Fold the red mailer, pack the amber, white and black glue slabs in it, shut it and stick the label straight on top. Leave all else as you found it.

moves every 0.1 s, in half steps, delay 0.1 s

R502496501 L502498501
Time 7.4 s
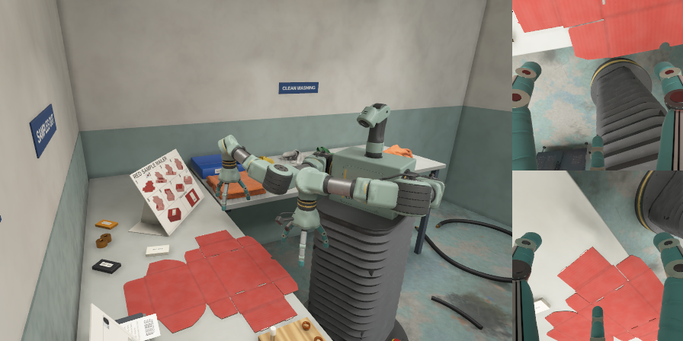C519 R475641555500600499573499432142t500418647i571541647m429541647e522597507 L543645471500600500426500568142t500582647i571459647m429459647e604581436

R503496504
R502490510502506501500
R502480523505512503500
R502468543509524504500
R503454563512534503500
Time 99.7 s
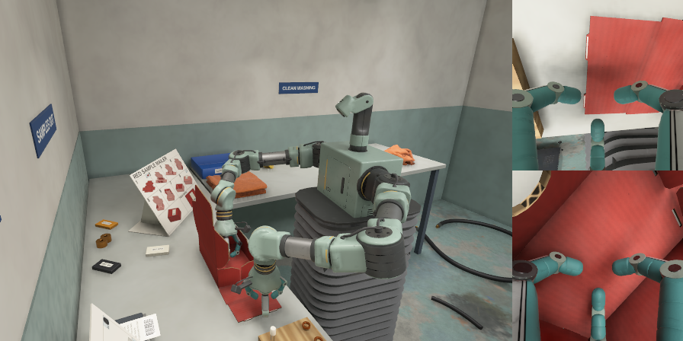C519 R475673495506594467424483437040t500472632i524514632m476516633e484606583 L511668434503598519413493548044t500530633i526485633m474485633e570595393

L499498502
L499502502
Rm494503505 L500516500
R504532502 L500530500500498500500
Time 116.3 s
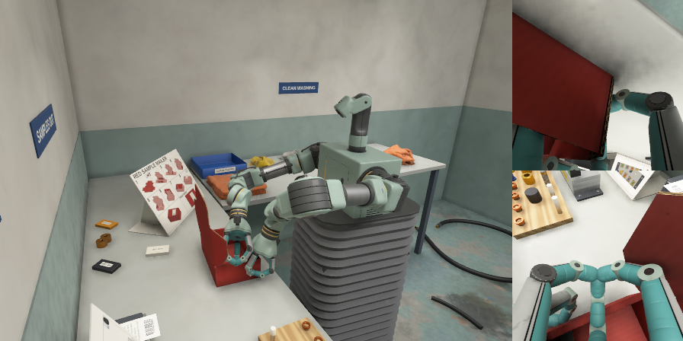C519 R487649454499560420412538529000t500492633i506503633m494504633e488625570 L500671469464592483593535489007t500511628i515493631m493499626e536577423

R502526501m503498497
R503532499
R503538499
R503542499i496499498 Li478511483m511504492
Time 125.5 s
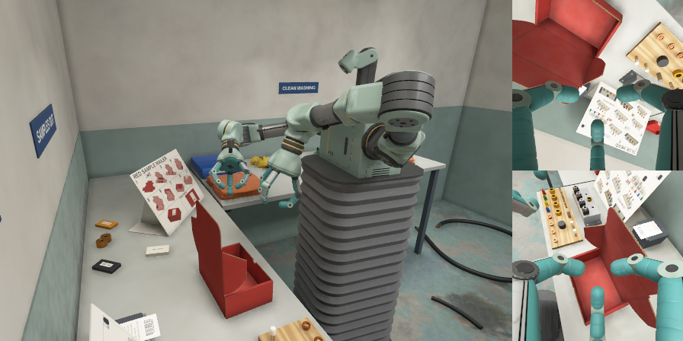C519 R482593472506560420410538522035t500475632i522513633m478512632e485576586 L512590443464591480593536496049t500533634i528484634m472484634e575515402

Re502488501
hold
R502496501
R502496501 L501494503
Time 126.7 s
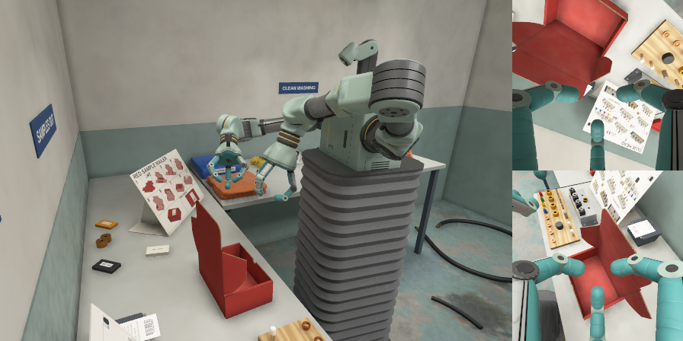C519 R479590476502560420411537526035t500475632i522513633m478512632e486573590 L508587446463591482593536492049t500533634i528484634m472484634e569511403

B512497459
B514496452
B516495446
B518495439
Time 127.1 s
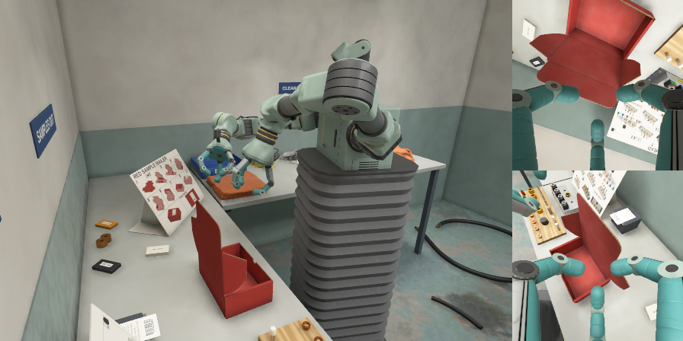C519 R467590492492560421415538537035t500475632i522513633m478512632e489573602 L492587459462591486591536480049t500533634i528484634m472484634e549511407

B519495434
B520494430
B522493426
B523493422
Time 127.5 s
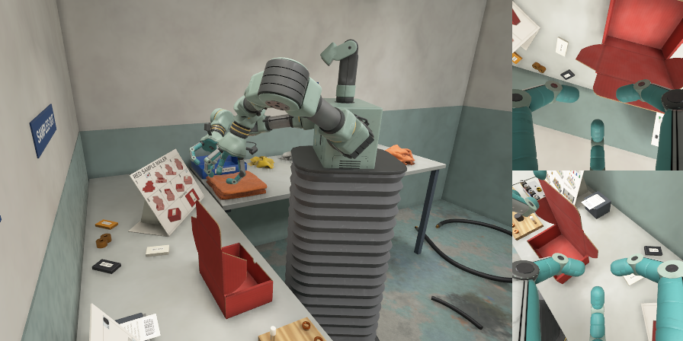C519 R453590520477560424424538553035t500475632i522513633m478512632e496573623 L471587482460591494586535463049t500533634i528484634m472484634e518511419

B524493419
B524493417
B524492415
B524492415
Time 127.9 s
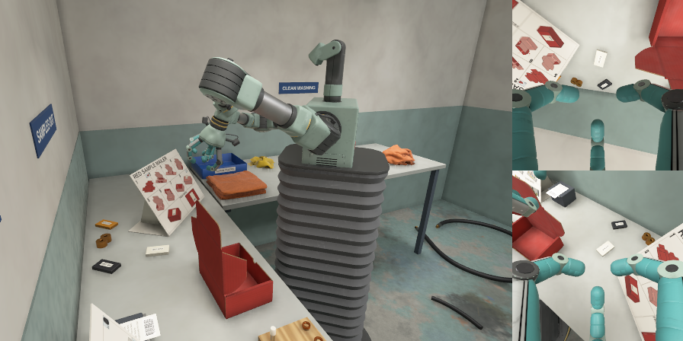C519 R444590556459560432439538570035t500475632i522513633m478512632e511573645 L452587515460591504574535443049t500533634i528484634m472484634e483511443

B525492415
B525493416
B524493417
B523493420
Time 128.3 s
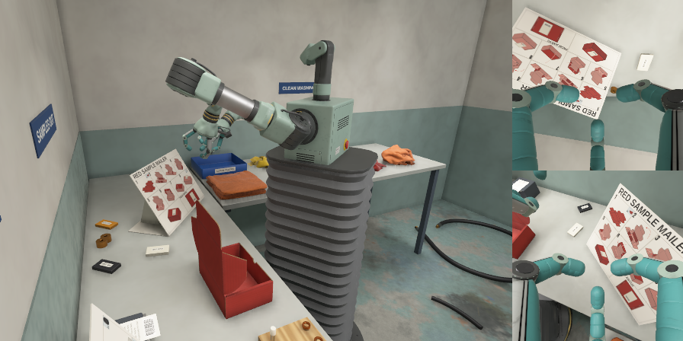C519 R445590595443560444459538583035t500475632i522513633m478512632e532573665 L442587554462591514557535426049t500533634i528484634m472484634e454511475

B522493423
B521493427
B520494431
B519495436
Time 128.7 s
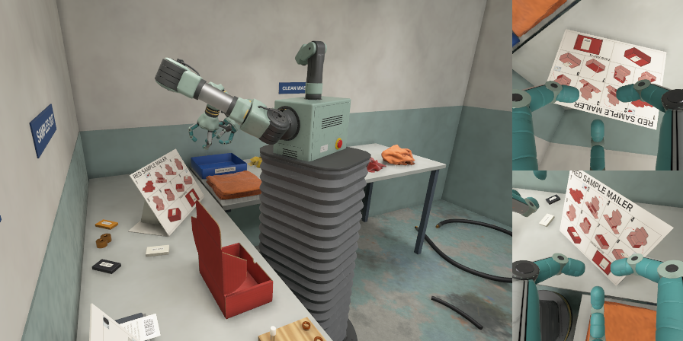C519 R454590629432560458478538590035t500475632i522513633m478512632e554573677 L442587589466591522539535415049t500533634i528484634m472484634e435511511

B517495441
B515495447
B514496454
B512497461
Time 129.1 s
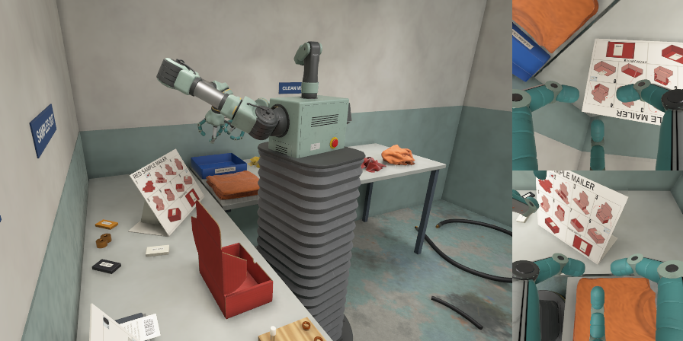C519 R465590653426560470494538592035t500475632i522513633m478512632e574573683 L447587615470591528524535410049t500533634i528484634m472484634e427511541

B509498468
B507499475
B505499483
B503499491
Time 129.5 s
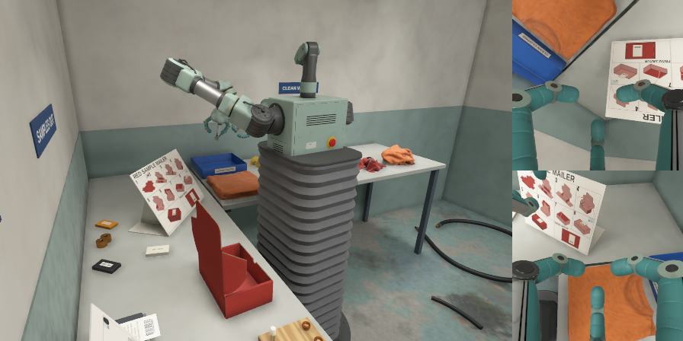C519 R473590664424560477502538593035t500475632i522513633m478512632e585573685 L451587629473591530516535408049t500533634i528484634m472484634e424511558

B504501497
B512506500
B523512501
B532517500
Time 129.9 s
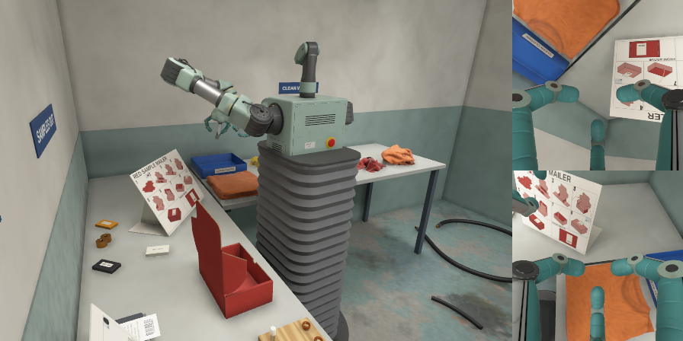C519 R472589666423560478503537593035t500475632i522513633m478512632e585573687 L450586631473591531515536408049t500533634i528484634m472484634e422511562

B537519500
B537518500
B532515500
B521510500
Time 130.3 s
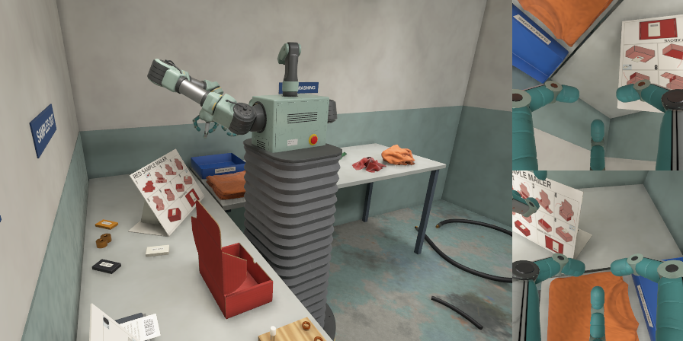C519 R455591678424561478503538592035t500475632i522513633m478512632e570573695 L433588642474592530516535408049t500533634i528484634m472484634e409511571

hold
hold
hold
hold
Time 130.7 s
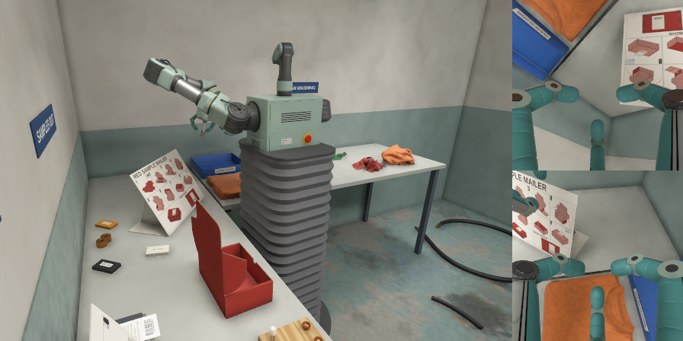C519 R454589678423560478503537593035t500475632i522513633m478512632e567573699 L432586643473591531515536408049t500533634i528484634m472484634e404511574

hold
hold
hold
hold
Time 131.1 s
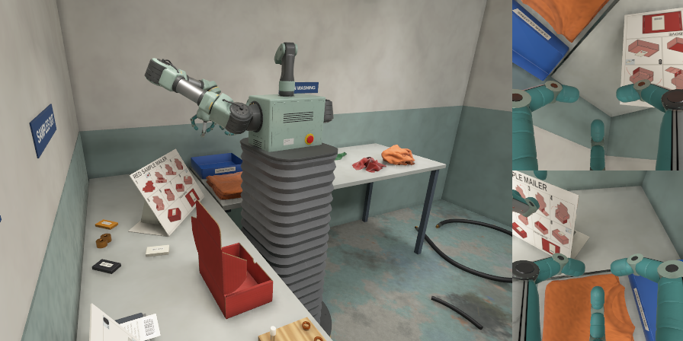C519 R453590679424560478503538592035t500475632i522513633m478512632e566573699 L431587644473591531515535408049t500533634i528484634m472484634e404511574

hold
hold
hold
hold
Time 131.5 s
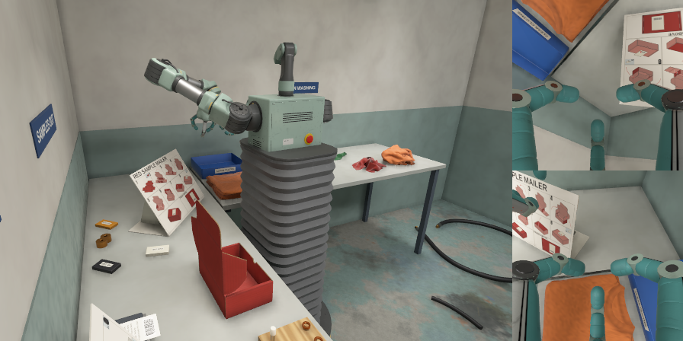C519 R454590678423560478503538593035t500475632i522513633m478512632e566573699 L432587643473591531515536408049t500533634i528484634m472484634e404511574

hold
Li501500500m499500500
Lt500507506i507496506m493496506
Lt500519512i520488513m480488513
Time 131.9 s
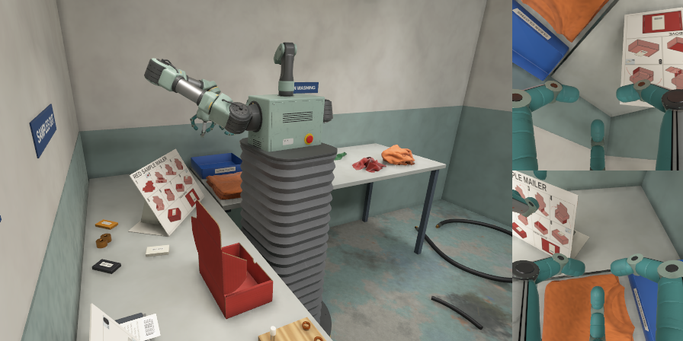C519 R453590679423560478503538593035t500475632i522513633m478512632e566573699 L431587643473591531515535408050t500533634i528484634m472484634e404511574

Lt500537513i533481513m467481513
L504496497t500537508i532482508m468482508
Li525486501m475486501
Lt500516498
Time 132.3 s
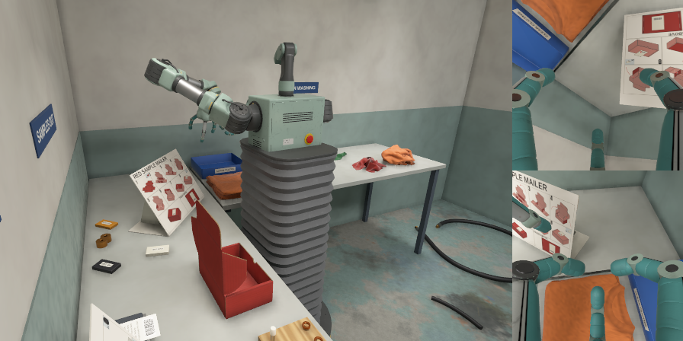C519 R453590679423560478503538593035t500475632i522513633m478512632e566573699 L431587643473591531515536408126t500571648i562464648m438464648e404511574

hold
hold
hold
L467496491502484496500t500498500i498501500m502501500
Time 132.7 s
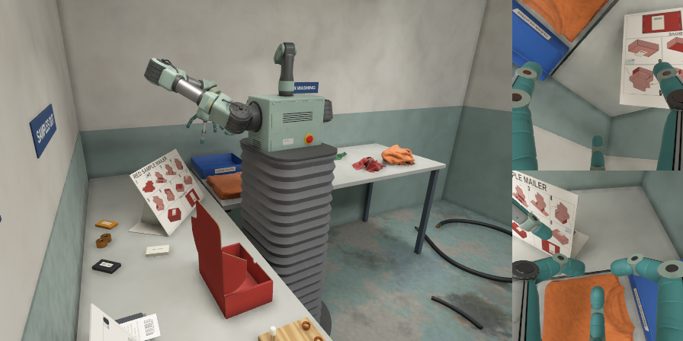C519 R453590679423560478503538593035t500475632i522513633m478512632e566573699 L431587643473591531515535408142t500582646i571459647m429459647e404511574

L433498483505468494500t500496500i497502500m503502500
L406498475507456490500t500495502i496502502m504502502
L397498469507452490500t500488503i486508504m514508504
L396498466507452490500t500497500i498501500m502501500
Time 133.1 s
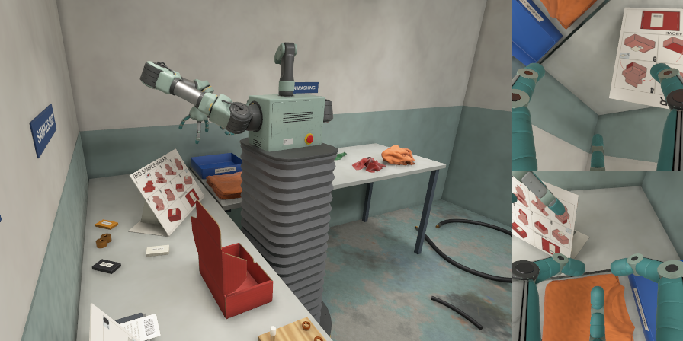C519 R454590679423560478503538593035t500475632i522513633m478512632e566573699 L421587641472592528532537413139t500577647i568461648m432461648e401514568

L399496465507452490500t500492502i488507503m512507503
L403498462507452490500t500504498i505497497m495497497
L405498462507450490500t500500498i502499497m498499497e485540448
L406498460507450490500t500501498i504498497m496498497e485548453
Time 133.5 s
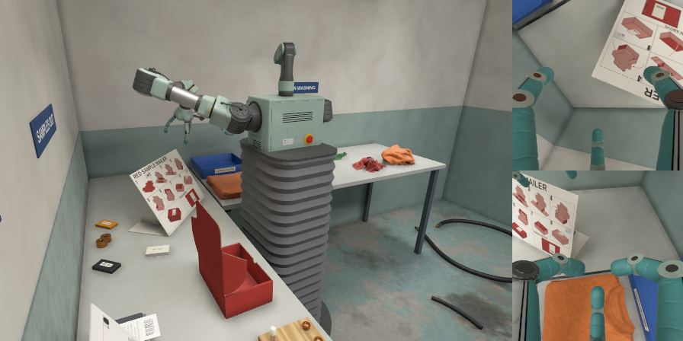C519 R453590679423560478503538593035t500475632i522513633m478512632e566573699 L403587635471593524557537427125t500572648i560465649m440465649e398520556

L406498455505450489500t500496499i500500498m500500498e488546456
L407498453505452489500t500495500i497502500m503502500e491540458
L407498453507452490500t500494500i496502500m504502500
L410496452506452492500i496502500m504502500
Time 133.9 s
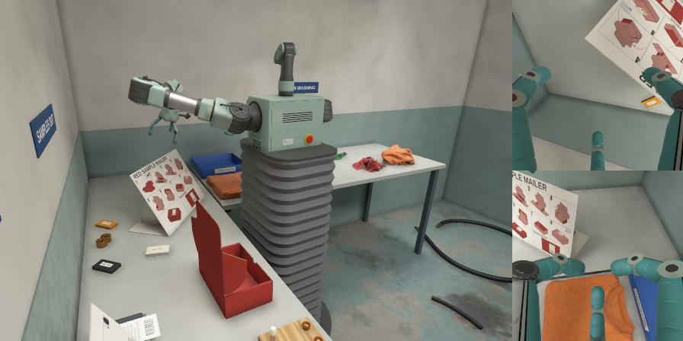C519 R453590679423560478503538593035t500475632i522513633m478512632e566573699 L387587628471594519578534448124t500569647i561465647m439465647e396528547

L411498451506452492500t500498500i496502500m504502500
L411498451506452492500t500499500i496502500m504502500
L410498448507452490500t500499500i496502500m504502500
L410502437507450490500t500498500i496502500m504502500
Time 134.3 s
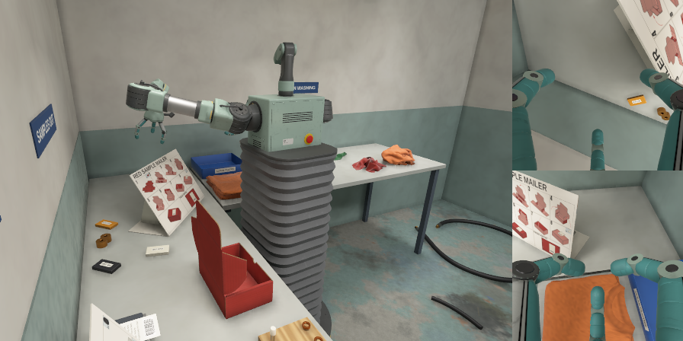C519 R453590679423560478503538593035t500475632i522513633m478512632e566573699 L371587619472595514591531473115t500565647i557467647m443467647e395532541

L413506423507450490500t500497500i496502500m504502500
L416512407505452489500t500497500i496502500m504502500
L420516393506456492500t500497500i496502500m504502500
L427520383504458491500t500497500i496502500m504502500
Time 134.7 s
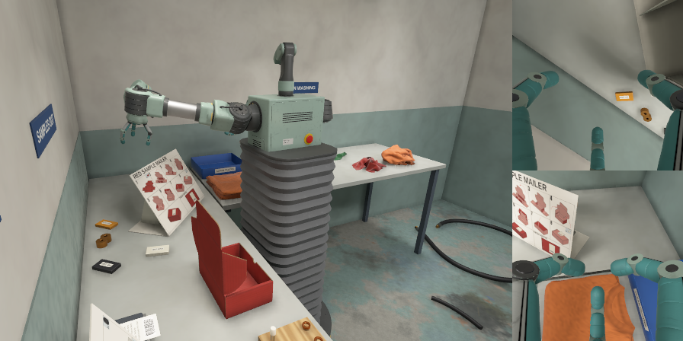C519 R453590679423560478503538593035t500475632i522513633m478512632e566573699 L356589607475596510597525501106t500562647i552470647m448470647e396536535

L434524378506458492500t500497500i496503500m504503500
L440528376504458491500t500497500
L444532376504458491500t500496500i496503500m504503500
L448536376504456491500t500496500
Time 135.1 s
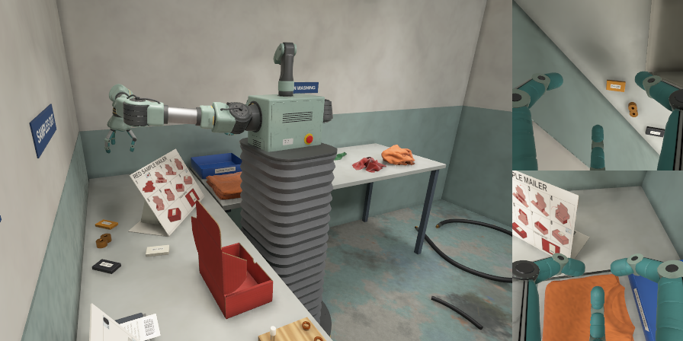C519 R453590678423560478503538593035t500475632i522513633m478512632e566573699 L344594586478597508595519525097t500559647i548472647m452472647e398544525

L452540377506456492500t500496500i496502500m504502500
L459546390506454492500t500497500i497502500m503502500
L466550404504452491500t500497500i496502500m504502500
L477556432504456491500t500497500
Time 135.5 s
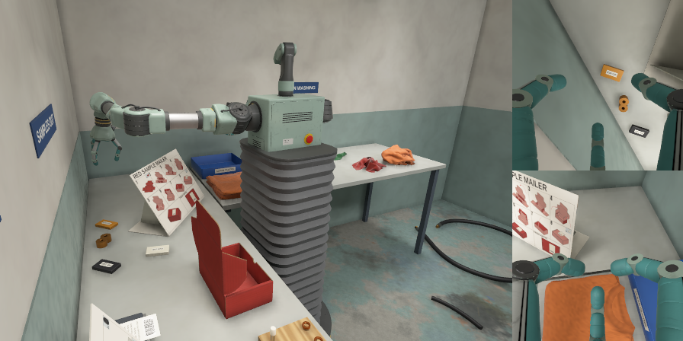C519 R453590679423560478503538593035t500475632i522513633m478512632e566573699 L336602567482598506586513549089t500555647i544475647m456475647e400551518

L488564456503462493500t500496500
L497576479503476495500t500496500
L501588489i496502500m504502500
L504598495t500493499i489506498m511506498
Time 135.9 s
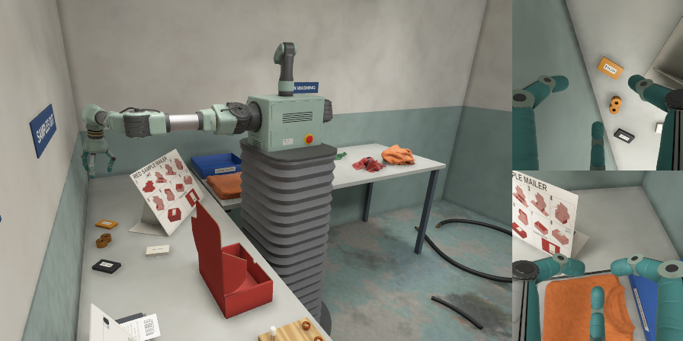C519 R453590679423560478503538593035t500475632i522513633m478512632e566573699 L333614559485599505575508566082t500550647i542476647m458476647e401553517

L504602497502498501500t500498500i497502500m503502500
L504602497i503499500m497499500
Re496500498 L504602497e486512533
L504602500
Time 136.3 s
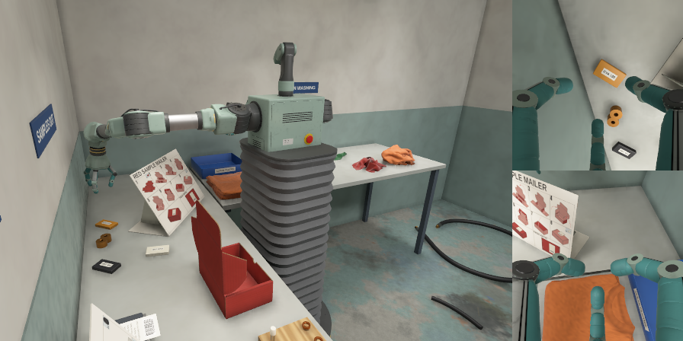C519 R453590679423560478503538593035t500475632i522513633m478512632e566573699 L333631559486599505574507567075t500547647i539478646m461478646e400554519

L504604500
L504608500
L505598498
L505568498
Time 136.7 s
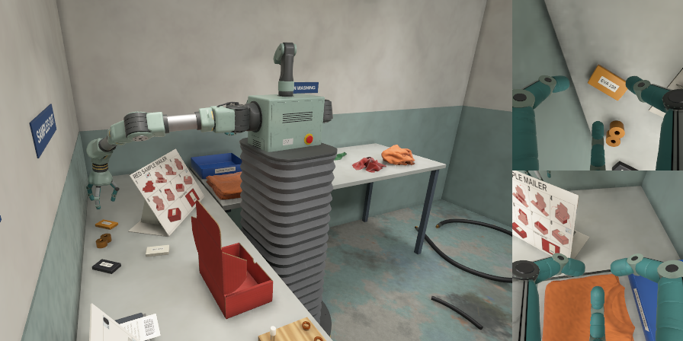C519 R453590679423560478503538593035t500475632i522513633m478512632e566573699 L333649559486599505574507567079t500548647i542477646m458477646e397556526

L505534498
hold
R505496498
hold
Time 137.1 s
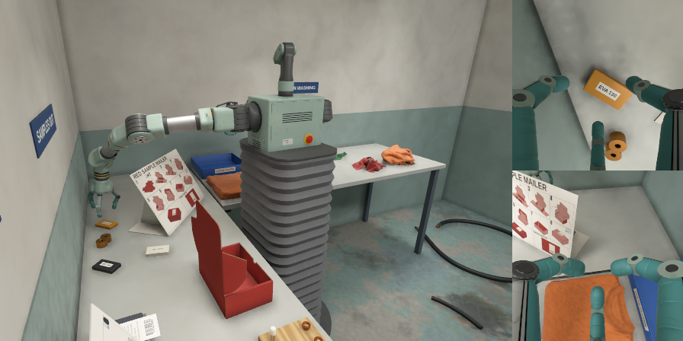C519 R453590679423560478503538593035t500475632i522513633m478512632e566573699 L333656559485599505574507567079t500548647i542476646m458477646e396559530

hold
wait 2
L504494500
hold
hold
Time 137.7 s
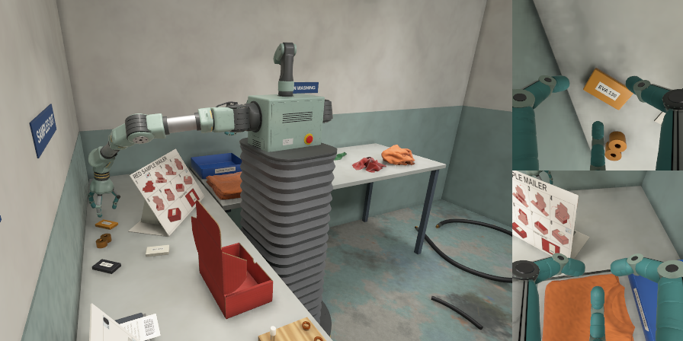C519 R453590679423560478503538593035t500475632i522513633m478512632e566573699 L333656559485599505574507567079t500548647i542476646m458477646e396559530

hold
L500526496
L496556494499502502500
L494570493
L495560496
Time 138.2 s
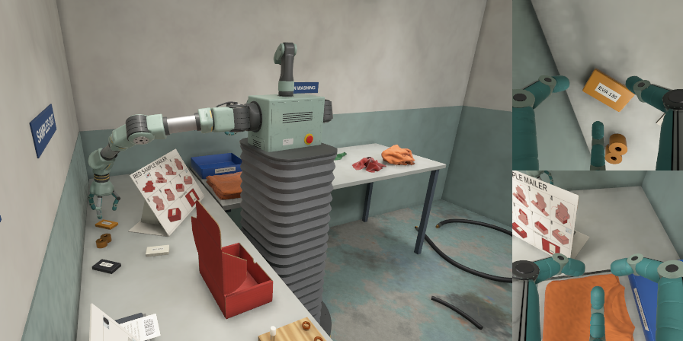C519 R454590679423560478503538593035t500475632i522513633m478512632e566573699 L333660559485599505574507567079t500548647i542476646m458476646e395561532

L498544499
L500532500i499500500m501500500
L502518501t500495500i494503500m506503500
L504506500t500497500i497501500m503501500
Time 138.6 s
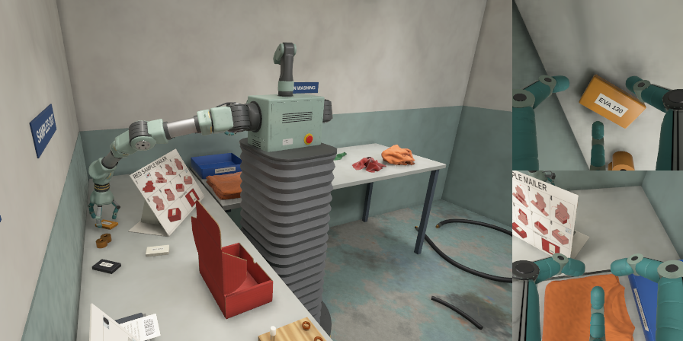C519 R453590679423560478503538593035t500475632i522513633m478512632e566573699 L331669558485599505575508566079t500548647i542476646m458476646e395568538

L507498499t500494499i493504499m507504499
Lt500486497i483510496m517510496
L508496497t500497500i497502500m503502500
Lt500490499i488507498m512507498
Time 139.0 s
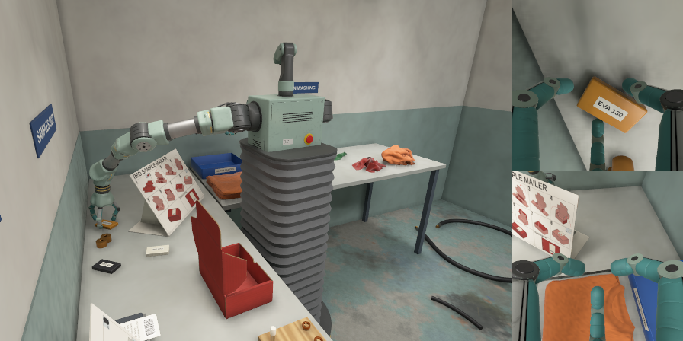C519 R453590679423560478503538593035t500475632i522513633m478512632e567573699 L332671558485599505575508566063t500541646i534481646m466480646e395569539

Lt500503501i507496502m494497502
L505496498t500503501m494497501
Lt500505501m492497502
Lt500500501i501499501m498500501
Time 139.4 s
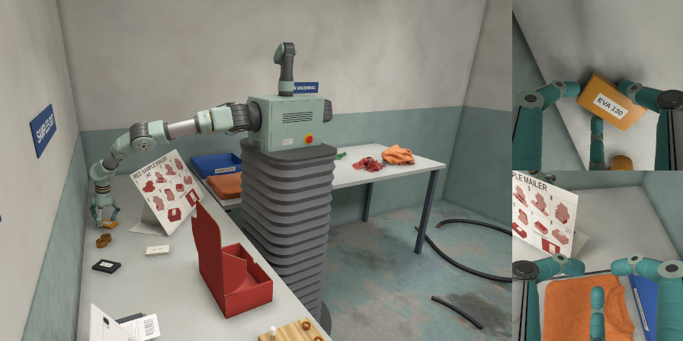C519 R453590679423560478503538593035t500475632i522513633m478512632e566573699 L332671558485599505575508566059t500539646i531482646m467480646e395569538

Lt500498500m502501500
Lm503502499
Lt500498500
Lt500497499i497502499m503502499
Lt500491498i489506497m511506498
Lt500497499i497502499m502501500
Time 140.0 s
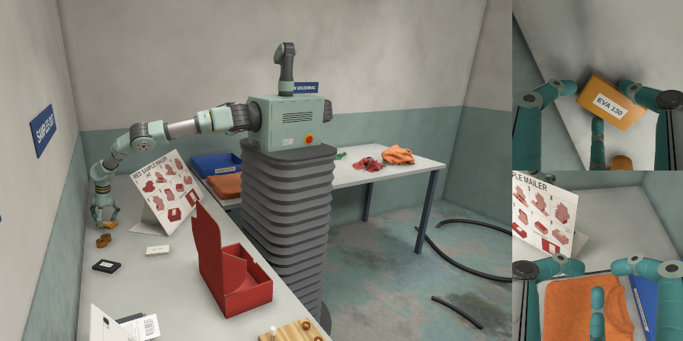C519 R453590679423560478503538593035t500475632i522513633m478512632e566573699 L332671558485599505575508566060t500538647i532481647m467481646e395569538

Lt500492499i492505498m509505498
Lt500488497i489507496m513510495
Lt500490497i491505497m511510496
Lt500487496i489506496m515513494
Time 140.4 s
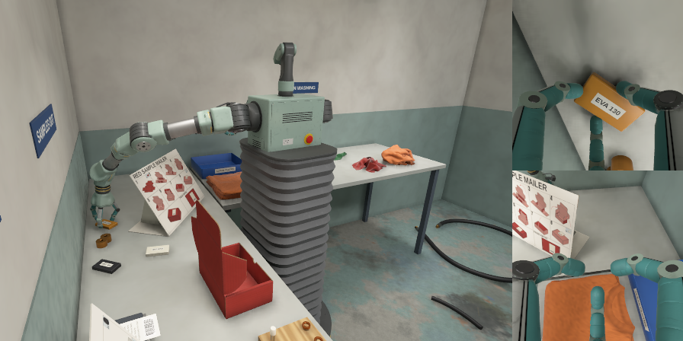C519 R453590679423560478503538593035t500475632i522513633m478512632e566573699 L332671558485599505575508566049t500534646i524486644m471480646e395569538

Lt500488496i491505496m513513494
L505494498m513513495
hold
L507486499
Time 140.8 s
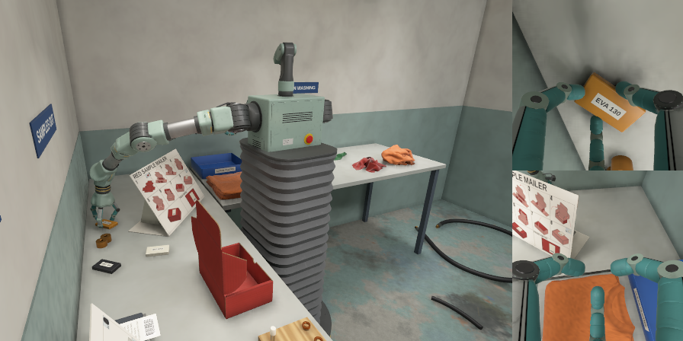C519 R453590679423560478503538593035t500475632i522513633m478512632e566573699 L332671558485599505575508566048t500534646i523486644m471481646e395569538

L507472499
L510450498
L512428497
L513428495
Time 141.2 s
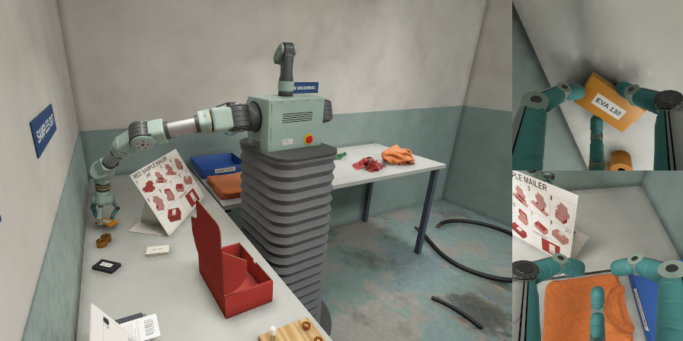C519 R453590679423560478503538593035t500475632i522513633m478512632e566573699 L333668558485599505575508566048t500534646i523486644m471481646e395566536

L511448496t500489497i492505497m512513495
hold
L504490500
Li493504497m512513495
